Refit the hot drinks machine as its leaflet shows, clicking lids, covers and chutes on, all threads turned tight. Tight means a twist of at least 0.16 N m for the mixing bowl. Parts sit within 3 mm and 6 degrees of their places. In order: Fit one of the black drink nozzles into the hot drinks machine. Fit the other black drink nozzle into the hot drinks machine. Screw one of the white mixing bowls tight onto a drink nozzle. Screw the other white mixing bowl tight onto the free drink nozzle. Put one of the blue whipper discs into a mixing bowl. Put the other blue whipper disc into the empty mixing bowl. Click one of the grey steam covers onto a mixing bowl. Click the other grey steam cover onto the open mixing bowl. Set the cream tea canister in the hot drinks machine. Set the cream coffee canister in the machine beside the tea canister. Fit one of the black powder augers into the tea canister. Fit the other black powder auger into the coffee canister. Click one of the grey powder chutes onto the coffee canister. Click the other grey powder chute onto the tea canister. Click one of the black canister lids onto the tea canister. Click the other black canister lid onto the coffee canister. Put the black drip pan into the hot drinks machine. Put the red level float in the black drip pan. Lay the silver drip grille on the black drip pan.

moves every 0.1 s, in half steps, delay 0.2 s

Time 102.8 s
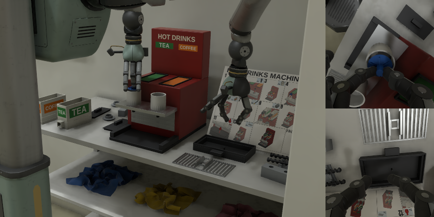C517 R559606561496600499416497554025t500478645i523603629m500521646r477603629e560492499 L473586609501600500503500600006t500513644i523421644m500489646r477417643e410483635

L497510500
L497508500
L497508500
L497510500
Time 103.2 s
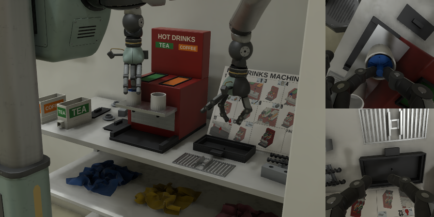C517 R559606561496600499416497554025t500478645i523603629m500521646r477603629e560492499 L473589610501600500503500600006t500513644i523421644m500489646r477417643e411485635

L496510498
hold
hold
hold
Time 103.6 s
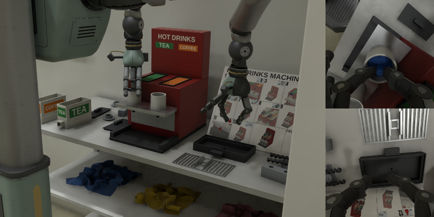C517 R559606561496600499416497554025t500478645i523603629m500521646r477603629e560492499 L473591609501600500503500600006t500513644i523421644m500489646r477417643e411486635

hold
hold
L496500501
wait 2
L496498498
hold
Lt500490496m500516493
